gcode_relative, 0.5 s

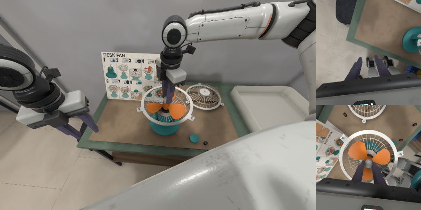R 428 -182 227, 0 0 -100, -100 -8 0, 29. L 387 156 221, 0 0 -100, 7 -100 0, 49. Base. Head -21 51. Camera 140 -27 581, 58 -22 -78, -36 -93 0

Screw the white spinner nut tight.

T1 G91 G1 X0.4 Y0.1 Z1.9 A-0.1 B-0.2 C-11.7 S44.0
